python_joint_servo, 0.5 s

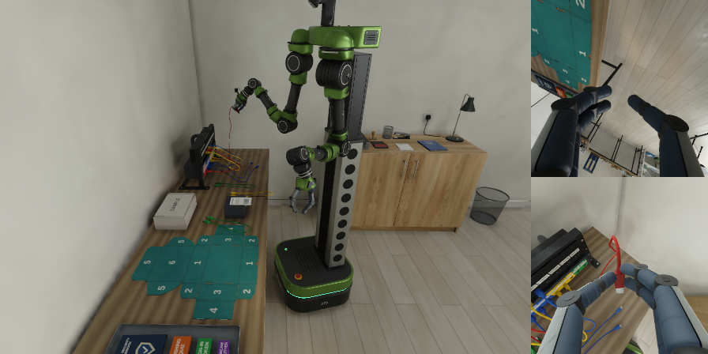R joints 54 5 130 27 -94 91, 389 -606 1183, 20 -64 -74, -87 -47 17, 6, tips 0 -13 145, 12 10 147, -12 12 147. L joints 33 -23 128 -28 -111 -35, 282 427 992, 33 34 -88, -94 6 -33, 22, tips 0 20 146, 12 -19 147, -12 -19 147. Torso joints 776. Base. Camera 667 1420 1706, -20 -86 -46, -97 23 -1
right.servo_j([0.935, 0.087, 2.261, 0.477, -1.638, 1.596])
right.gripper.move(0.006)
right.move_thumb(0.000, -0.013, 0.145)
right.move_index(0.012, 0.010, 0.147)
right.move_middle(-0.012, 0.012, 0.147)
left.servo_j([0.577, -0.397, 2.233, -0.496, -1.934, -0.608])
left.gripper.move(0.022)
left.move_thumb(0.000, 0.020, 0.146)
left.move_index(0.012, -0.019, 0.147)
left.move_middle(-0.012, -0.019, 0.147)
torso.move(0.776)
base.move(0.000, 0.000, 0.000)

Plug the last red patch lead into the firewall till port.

right.servo_j([0.973, -0.009, 2.391, 0.473, -1.613, 0.960])
right.gripper.move(0.000)
right.move_thumb(0.000, 0.002, 0.139)
right.move_index(0.012, -0.002, 0.142)
right.move_middle(-0.012, -0.002, 0.141)
